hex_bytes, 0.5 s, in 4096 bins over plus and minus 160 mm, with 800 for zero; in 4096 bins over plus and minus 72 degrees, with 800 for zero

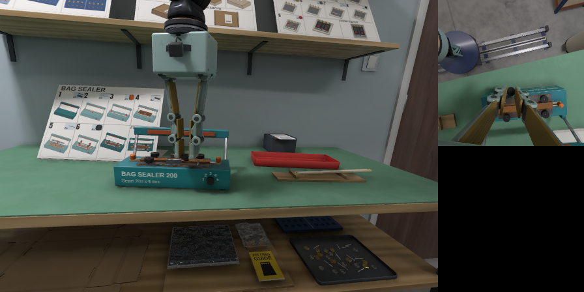R -73 118 473, 0 100 1, -97 0 23, 22. Base. Camera 237, 1 23 97, 100 -4 0

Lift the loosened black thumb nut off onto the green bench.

97685B97B7FF805C90E7A800800800
